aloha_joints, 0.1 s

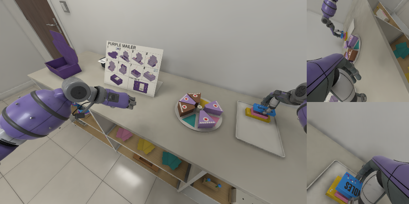R joints 58 51 -6 58 41 -61 8, 554 -594 73, 0 1 -100, 88 -48 0, 40, tips 16 18 124, 21 73 125, 4 73 125, -13 72 121. L joints 64 50 -43 110 75 -57 -65, 523 135 125, 54 -3 -84, 7 100 2, 34, tips 15 -22 124, 21 -71 125, 4 -71 125, -12 -71 121. Torso joints 438. Base. Head 0 46. Camera 165 0 523, 70 0 -72, 0 -100 0
[1.120, 0.879, -0.750, 1.920, 1.315, -0.998, -1.128, 0.35, 0.015, -0.022, 0.124, 0.021, -0.071, 0.125, 0.004, -0.071, 0.125, -0.012, -0.071, 0.121, 1.012, 0.897, -0.100, 1.016, 0.712, -1.061, 0.147, 0.42, 0.016, 0.018, 0.124, 0.021, 0.073, 0.125, 0.004, 0.073, 0.125, -0.013, 0.072, 0.121, 0.438, 0.000, 0.000, 0.000, -0.001, 0.799]

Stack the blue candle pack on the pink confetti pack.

[1.119, 0.879, -0.749, 1.920, 1.317, -0.997, -1.130, 0.36, 0.015, -0.022, 0.124, 0.021, -0.071, 0.125, 0.004, -0.071, 0.125, -0.012, -0.072, 0.121, 1.023, 0.891, -0.106, 1.003, 0.702, -1.051, 0.143, 0.26, 0.014, 0.030, 0.122, 0.021, 0.066, 0.124, 0.004, 0.069, 0.124, -0.013, 0.071, 0.121, 0.438, 0.000, 0.000, 0.000, -0.002, 0.799]
